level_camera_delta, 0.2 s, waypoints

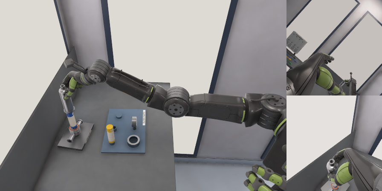R -320 580 690, -60 77 -23, -37 -1 93, 32, tips 15 22 124, 24 69 125, 6 70 126, -10 42 56, -22 42 50. L 233 347 223, -57 2 82, 80 23 55, 96, tips 15 12 123, 21 -106 124, 4 -106 125, -13 -107 122, -28 -104 102. Base. Camera 851, 0 65 76, 100 0 0

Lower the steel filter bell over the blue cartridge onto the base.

R496507498501500499485t503522494i498488497m500489496r500500500l500500500 L500500500 B500500500
